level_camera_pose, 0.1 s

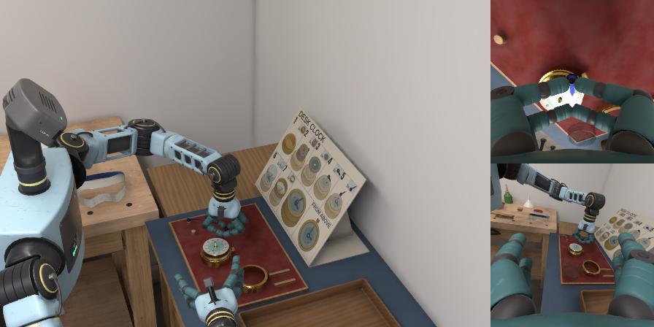R -76 1014 1075, -19 7 98, 96 -22 20, 112, tips 19 -66 131, 19 66 131, -19 66 131, -19 -66 131. L -56 1203 1442, 0 100 0, 98 0 -21, 4, tips 19 10 109, 19 -11 108, -19 -6 108, -19 6 108. Base. Camera 1277, 0 56 83, 100 0 0
R481754519481507598596478520112t500500500i500500500m500500500r500500500 L486801610500600500598500479004t500500500i500500500m500500500r500500500 B500500500

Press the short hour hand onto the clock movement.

R481754519481507598595478520112 L482802601500600500596500528000t500498499i500503499m500502499r500499499
